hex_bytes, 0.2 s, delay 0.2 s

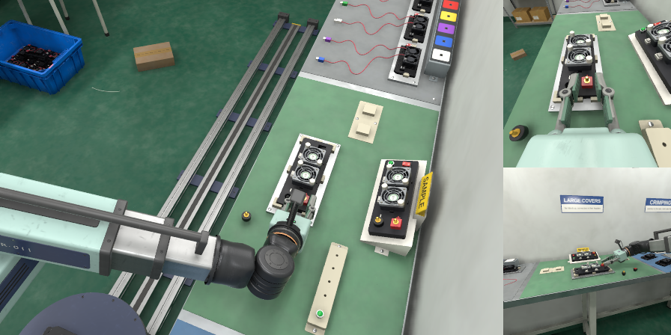R 108 753 488, 35 35 87, 93 0 -37, 27. Base. Camera 796, 0 79 61, 100 0 0

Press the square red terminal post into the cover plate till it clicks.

8567F98088015677FDB84800800800
